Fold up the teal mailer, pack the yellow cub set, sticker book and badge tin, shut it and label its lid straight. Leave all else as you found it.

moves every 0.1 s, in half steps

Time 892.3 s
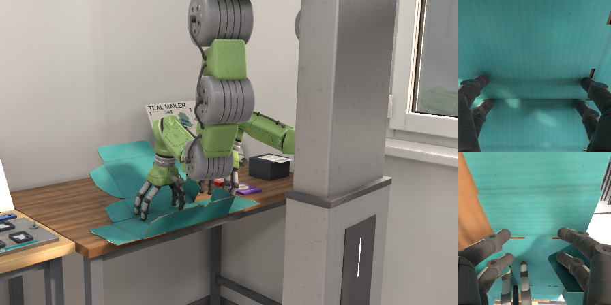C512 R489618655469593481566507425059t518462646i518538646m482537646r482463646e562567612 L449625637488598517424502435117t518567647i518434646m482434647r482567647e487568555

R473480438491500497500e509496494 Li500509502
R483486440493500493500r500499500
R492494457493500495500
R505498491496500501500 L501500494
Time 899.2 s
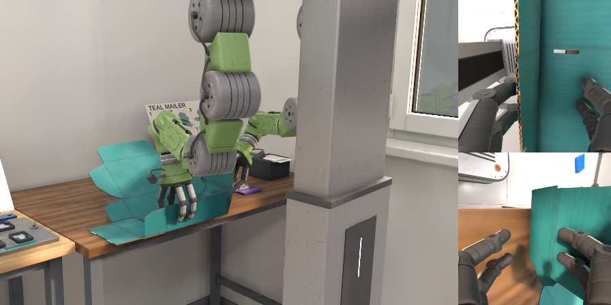C512 R498611667454567442458426448060t518462646i518538646m482539646r482462646e552551636 L468622610519597483434525571062t519568646i518490646m482490647r482567646e488564552

R430500531488488500500
R437500525487486498500
R443500522489486498500
R449500521489488498500
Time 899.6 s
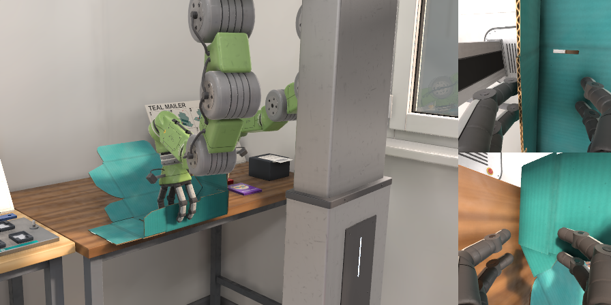C512 R484611672461561431462421452060t518462646i518538646m482539647r482462646e540547653 L468622611519597483434525571061t519567647i518490646m482490647r482566646e488564552

R466500512m500501500
R485500507500498500500m500499500
R496500501502500500500
Rm500498500
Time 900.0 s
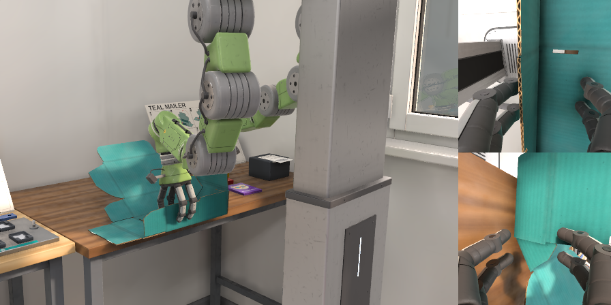C512 R479611674464558427464419453059t518462646i518537646m482539647r482462646e536545658 L468622611519597483434525571061t519567647i518490646m482490647r482566647e488564552

R496502501i500502501
R491506506498498498500 Li500492501m500492500
R483510509495494497500 Li500488502m500491500
R481514509495492495500 Li500488502m500492499
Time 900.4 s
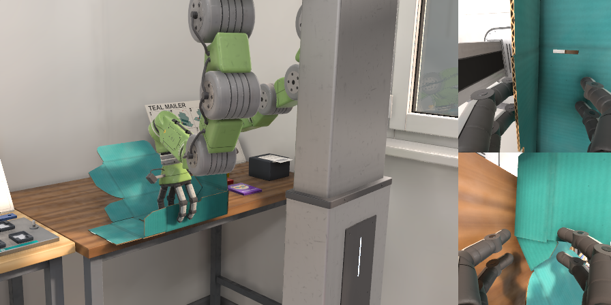C512 R478611675465558426464419454059t518462646i518538647m482538647r482462646e533543661 L468622611519597483434525571064t519567647i518487646m482488646r482566646e488564552

R485514505495492495500i500502500 Li500490501m500492499
R493512495495496493500 Li500501500m500497499
R501510486495502493500e499510496 Li500506499m500503499
R509508482496510491500e519524472
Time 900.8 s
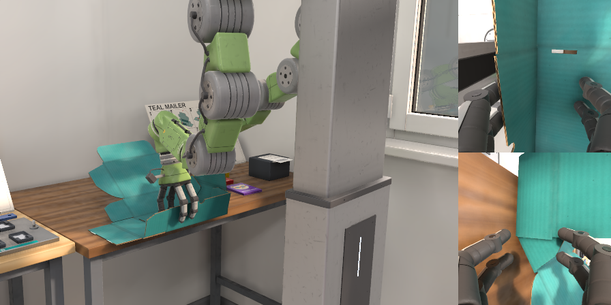C512 R477614674471555422462418457060t518462646i518538646m482538647r482462646e529542666 L467622611519597483434525571070t519565647i518480648m482479646r482565647e488564552

R511502480500518490500
R510500478502524487500 Li500508499m500509501
R508498478504526487500 Li500511498
R505496481506528487500m500496499 Li500514496m500508502
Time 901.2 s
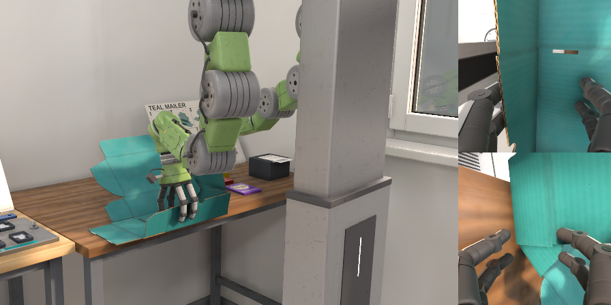C512 R479614671464559428449422463057t518462646i518536646m482541647r482462646e536547655 L468622611519597483434525571068t519567647i518483648m482482648r482566646e488564552

R501496482506530487500i500505501 Li500516495m500510500
R501498482504528487500m500495499 Li500516493m500512497
R499498484504526487500i500508502 Lm500511495
R498498488503518491500i500510502m500496500
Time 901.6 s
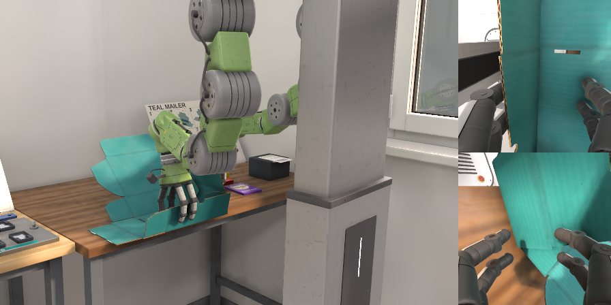C512 R479613669456564437437428471055t518462646i518533646m482539646r482462646e543550644 L468622610519597483434525571067t519569646i518486647m482486649r482568646e488564552

Ri500511502
Ri500512501 Li500498500m500497498
R494504499i500512501 Li500497501m500494499
R494504499502498500500i500513501 Li500496501m500492499
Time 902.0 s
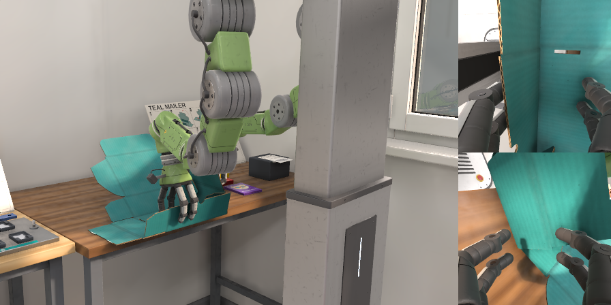C512 R479612668454565440434429474058t518462646i518536646m482538646r482462646e544550642 L468622610519597483434525571069t519568646i518484647m482483647r482567646e488564551

R493500505502492502500m500497500 Li500499500m500495498
R492496514505484503500i500510501 Li500504499m500501498
R489494518505480503500 Li500508497m500505499
R489496518505478503500m500501500
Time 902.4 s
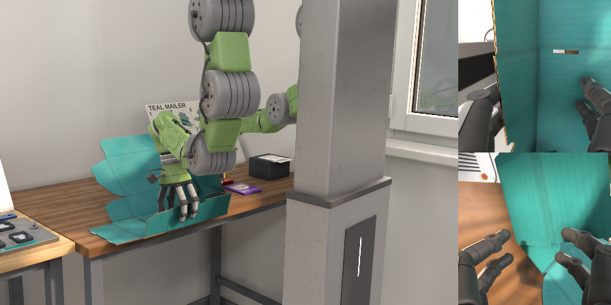C512 R478612670459566437439429466065t518462646i518543647m482536646r482462646e541549646 L468622611519597483434525571070t519567647i518481648m482480646r482566646e488564552

R487498517507476503500i500503500m500502500 Li500505499m500507501
R482500513507476503500i500502500 Li500508498m500509501
R480502512506476501500i500501500 Li500511497m500508501
R480504512508476501500i500499500 Li500514496m500510500
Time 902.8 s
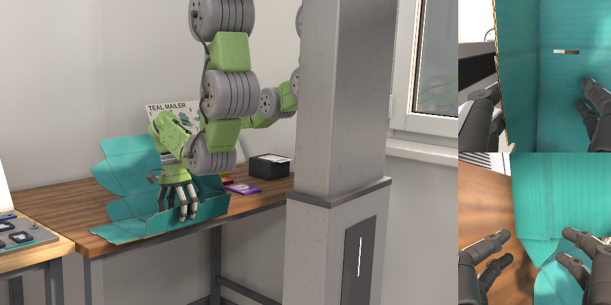C512 R477612673467567433447429455065t518462646i518544647m482537646r482462646e535546654 L468622610519597483434525571069t519568646i518482648m482482648r482567646e488564552

R485508507510478498500i500498500 Li500515495m500513497
R492512499509482496500i500497500 Li500516493m500513494
R498514490507490495500i500497500
R501512484508498497500i500497500
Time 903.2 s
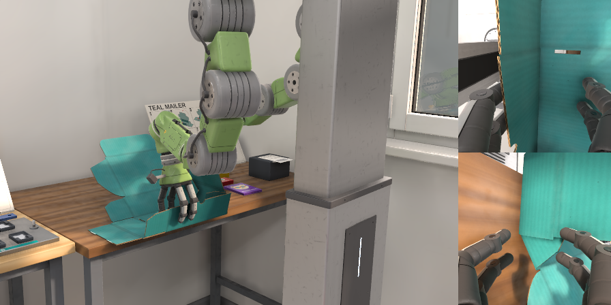C512 R475613673478571433454432443062t518462646i518540647m482537646r482462646e531544656 L468622610519597483434525571068t519569646i518486647m482486648r482568646e488564551

R503508481506502497500
R503506481505502495500
R501506486i500502501
hold
